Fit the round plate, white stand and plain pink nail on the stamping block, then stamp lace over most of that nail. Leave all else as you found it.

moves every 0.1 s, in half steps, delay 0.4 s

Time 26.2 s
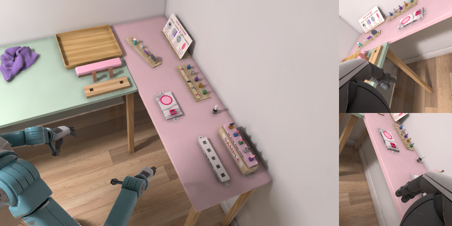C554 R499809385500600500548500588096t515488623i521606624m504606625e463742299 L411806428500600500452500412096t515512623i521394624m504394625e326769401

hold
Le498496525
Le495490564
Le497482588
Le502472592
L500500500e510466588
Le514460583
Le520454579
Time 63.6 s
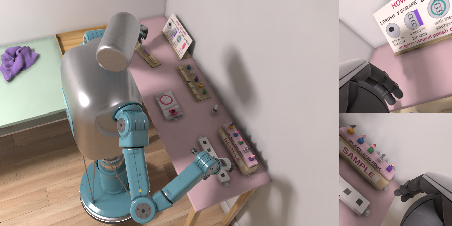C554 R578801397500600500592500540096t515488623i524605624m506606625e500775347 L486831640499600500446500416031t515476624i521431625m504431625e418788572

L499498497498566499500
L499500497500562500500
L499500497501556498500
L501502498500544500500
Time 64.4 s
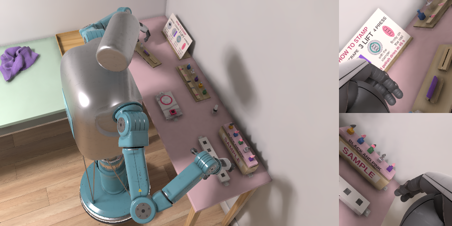C554 R578801397500600500592500540096t515488623i524605624m506606625e500775347 L485831639501600500400501493031t515476624i521431625m504431625e422776583

L499512502
L497524501499498502500
L497536501
L499544502502498501500
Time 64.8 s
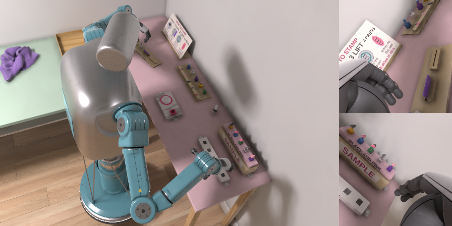C554 R578801397500600500592500540096t515488623i524605624m506606625e500775347 L485831638501600500400501502031t515476624i521431625m504431625e423776583

L500542500502498501500
L498536499t500497500i500502500m500502500
L500524500t500495500i500504500m500504500
L500514500t500495500
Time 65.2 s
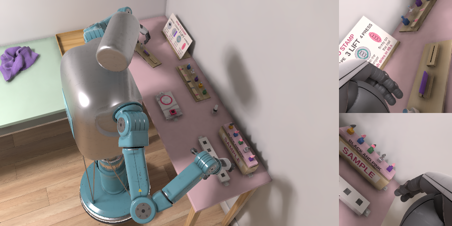C554 R578801397500600500592500540096t515488623i524605624m506606625e500775347 L485837639500600500400500501031t515476624i521431625m504431625e426778582

L500506500t500495500i500504500m500504500
Lt500496500i500504500m500504500
Lt500496500i500504500m500504500
Lt500496500i500504500m500504500
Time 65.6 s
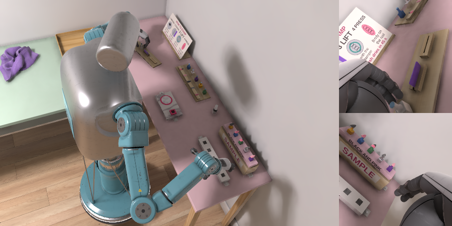C554 R578801397500600500592500540096t515488623i524605624m506606625e500775347 L485844639499600500400499501025t515473624i521433625m504433625e428780582

Lt500501500i500504500m500504500
Lt500497499i500501500m500501500
Lt501490497i499504498m500501499
Lt501483495i499507497m500502498
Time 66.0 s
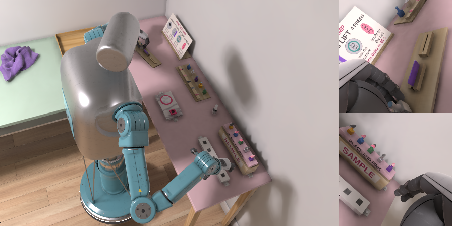C554 R578801397500600500592500540096t515488623i524605624m506606625e500775347 L485844639499600500400499501016t515469625i521437625m504438625e428780582

Lt501484495i499509497m500504498
Lm500505498
L500498500i500510497
L500494500
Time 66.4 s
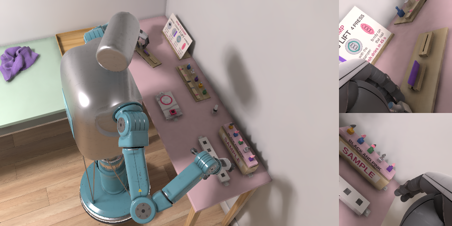C554 R578801397500600500592500540096t515488623i524605624m506606625e500775347 L485844639499600500400499501014t516468624i521438625m504438625e428780582

L500486500
L503472492498504499500
L509456480496508499500
L521450452496518499500
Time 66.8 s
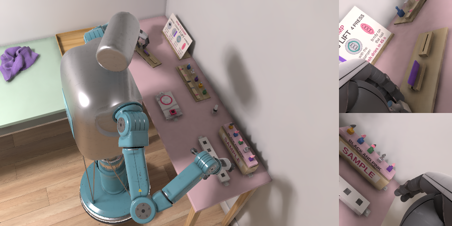C554 R578801397500600500592500540096t515488623i524605624m506606625e500775347 L485844639499600500400499501013t515466624i521438625m504438625e428780582

L531452422494530500500
L541462400490536499500
L547474387491536497500
L548486379491536497500
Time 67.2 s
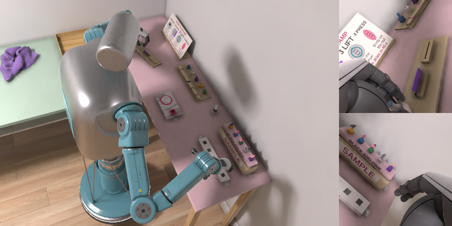C554 R578801397500600500592500540096t515488623i524605624m506606625e500775347 L486837636500600499400500505013t515466624i521438625m504438625e424778582

L548492377490534499500
L551494376490534499500
L553496376491534497500
L551500376491534497500
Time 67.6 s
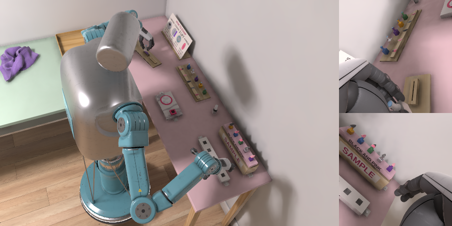C554 R578801397500600500592500540096t515488623i524605624m506606625e500775347 L494830617500600495404501527013t515466624i521438625m504438625e421780580

L551500376490532499500
L551502376490532499500
L553504376491532497500
L551504376492532497500
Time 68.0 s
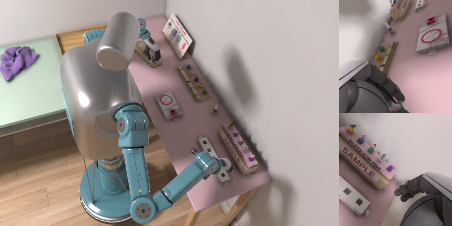C554 R578801397500600500592500540096t515488623i524605624m506606625e500775347 L505828586499599488415505553013t515466624i521439625m504438625e425785576

L550506378492532497500
L550510380492530497500
L550512380492530497500
L549514381492530497500
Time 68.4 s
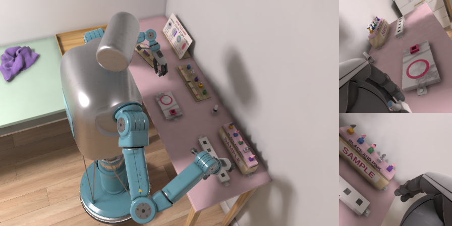C554 R578801397500600500592500540096t515488623i524605624m506606625e500775347 L515829563496598483428509569013t515466624i521439625m504438625e433790573

L548518385492530499500
L541524398492524499500
L532526418494518498500
L520520448
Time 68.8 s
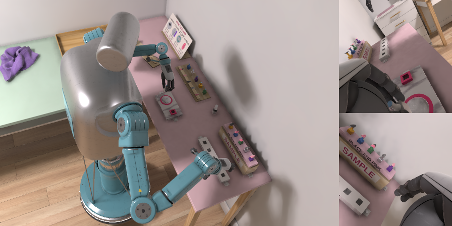C554 R578801397500600500592500540096t515488623i524605624m506606625e500775347 L527831533493597479449515585013t515466624i521439625m504438625e453797563

L511514474
L505508491500500500500
hold
hold
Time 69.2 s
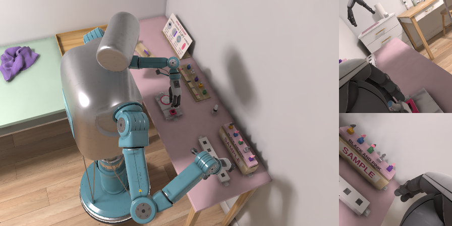C554 R578801397500600500592500540096t515488623i524605624m506606625e500775347 L534836512489596476464519591013t515466624i521439625m504438625e464799554

hold
L497502501
L497506501499500497500
L499508502
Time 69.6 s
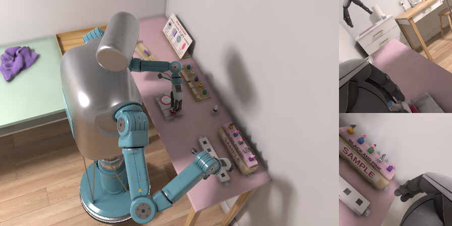C554 R578801397500600500592500540096t515488623i524605624m506606625e500775347 L535837510489596476464519591013t515466624i521439625m504438625e465799553

L499510502
L500508500
L500504500
L501502503502500501500
L502500505505500498500
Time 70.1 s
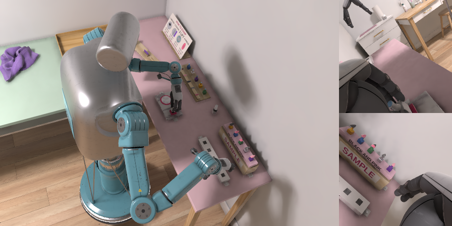C554 R578801397500600500592500540096t515488623i524605624m506606625e500775347 L535839511490596475464520591013t515466624i521439625m504438625e464800553

L501500503512500496500e495502496
L499502497517500493500
L498504495520498492500
L498504495522498493500
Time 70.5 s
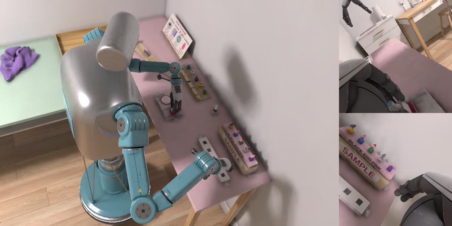C554 R578801397500600500592500540096t515488623i524605624m506606625e500775347 L535840511490596476464519591013t515466624i521439625m504438625e465800553

L498508493522500493500
L496510492520500492500t500487496m501506498
L498512495512500496500
L499510497
